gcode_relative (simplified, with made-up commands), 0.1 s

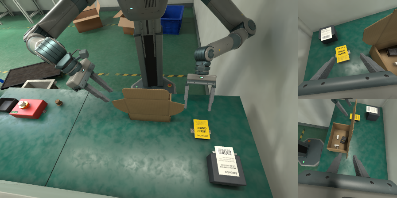R 631 -158 1042, 6 46 -88, 100 -9 1, 46. L 632 267 912, 67 -10 -74, -21 -98 -6, 104. Base. Camera 1003 78 1521, -58 -8 -81, -2 100 -8

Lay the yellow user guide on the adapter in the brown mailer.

T2 G91 G1 X7.5 Y5.4 Z-0.6 A-0.6 B0.1 C1.2 S105.5
